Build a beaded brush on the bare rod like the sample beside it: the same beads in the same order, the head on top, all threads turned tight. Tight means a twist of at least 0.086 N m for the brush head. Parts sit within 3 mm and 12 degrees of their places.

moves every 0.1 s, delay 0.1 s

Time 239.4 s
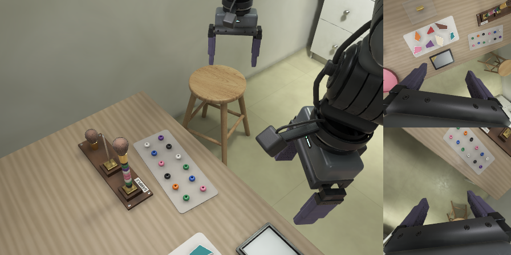C546 R528632437500599486400501509094e540538515 L540612330486599510489488599094e616523300

hold
R500497500 L500497500
R500490500e500490500 L500490500e500491500
R500482500e500482500 L500482500e500482500
R499478500e500479500 L499478500e500478500
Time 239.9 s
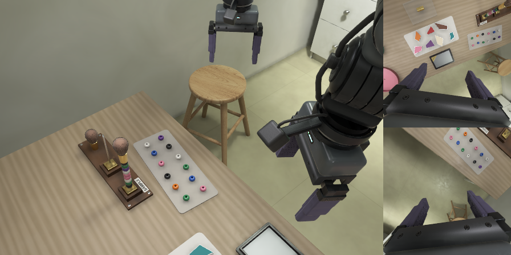C546 R528629437500599486400501509094e540536515 L540608330486599510489488599094e616521300

R500480500e500481500 L500480500e500480500
R500485500e501483499 L500485500e500483501
R500493500 L500493500
hold
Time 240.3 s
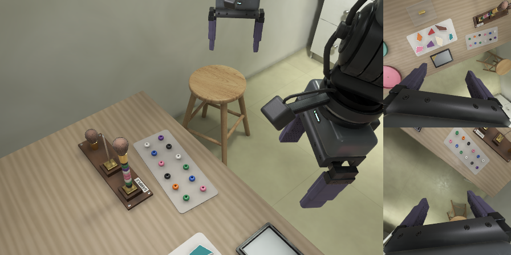C546 R528621437500599486400501509094e540528515 L540601330486599510489488599094e616512300

hold
hold
hold
hold
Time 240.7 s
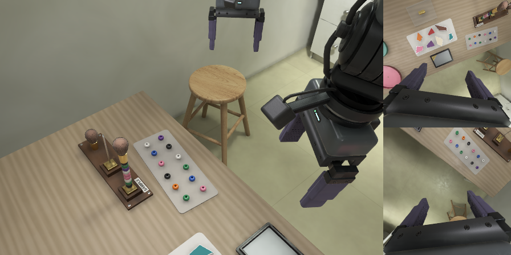C546 R528622437500599486400501509094e540527515 L540601330486599510489488599094e616512300

B504495507
B512485519
B521474533
B529465545
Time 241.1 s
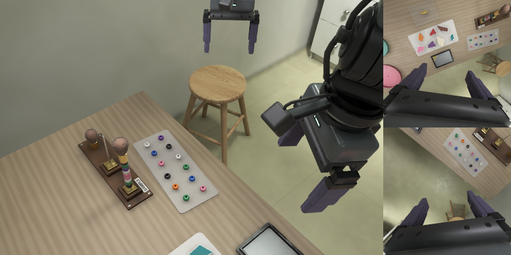C546 R522622434500599486400501505094e534527513 L539601327486599510485488598094e616512300

B535458553
B539455558
B539455559
B536458555
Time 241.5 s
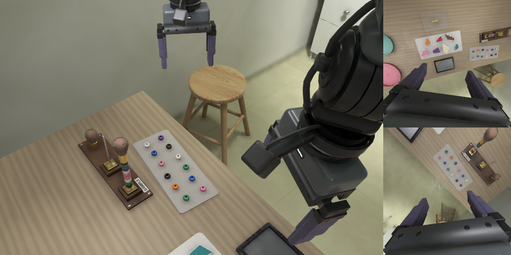C546 R497621418502599487401501488094e498527499 L530601315484598507469488594094e612512301

B531464548
B525471538
B516481525
B507492511
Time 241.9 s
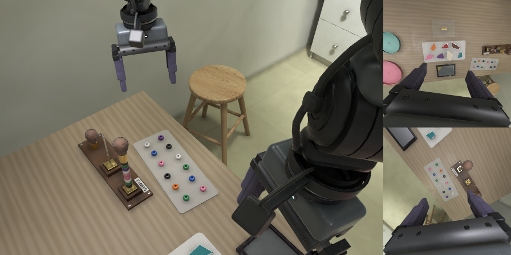C546 R479621402504599487403501476094e466527480 L526601304484598505457488590094e608512301

hold
hold
hold
hold
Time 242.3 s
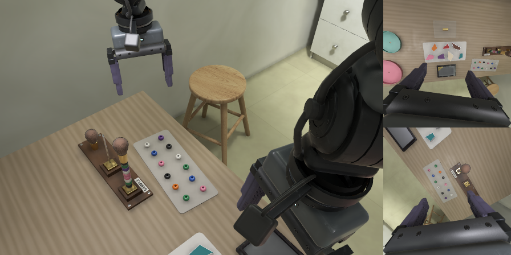C546 R478622400505599487403501474094e462527477 L526601303484599505456488589094e607512301

hold
R501509497497509501487
R503519495494518502474
R506530493493523502500
R506537490493524503467
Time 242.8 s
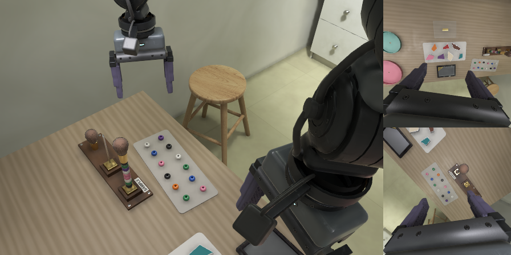C546 R478626399501598482401499487089e463528479 L526601303484599505456488589094e607512301

R507542488492525503500
R508543489492526503483
R507544489492527503500
R508544490491527503487
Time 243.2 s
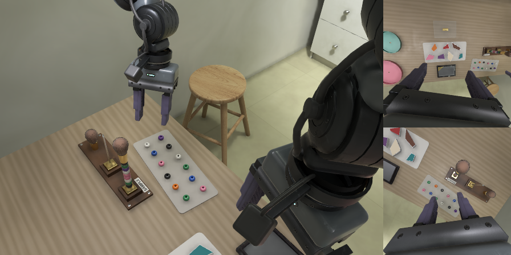C546 R481643394489596474403496525043e472542481 L526601303484599505456488589094e607512301

R507543493492526503500
R505541496492525504500
R503534498492524504500
R503527501493521503500
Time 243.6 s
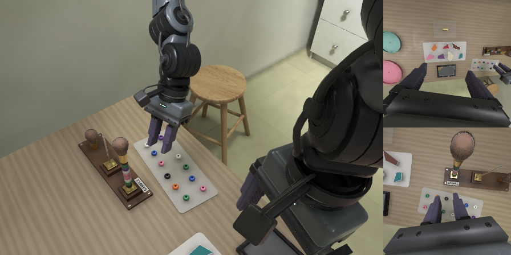C546 R483662391473592470421497561030e486558479 L526601303484599505456488589094e607512301

R502522501495515502500
R502519500497508501500
R501516499499503501500
R501514499
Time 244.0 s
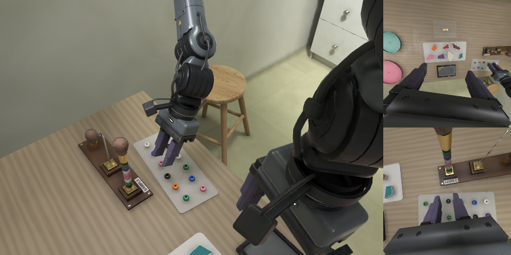C546 R484672391464589471437500578030e495566476 L526601303484599505456488589094e607512301

R501509500
hold
R500500500
hold
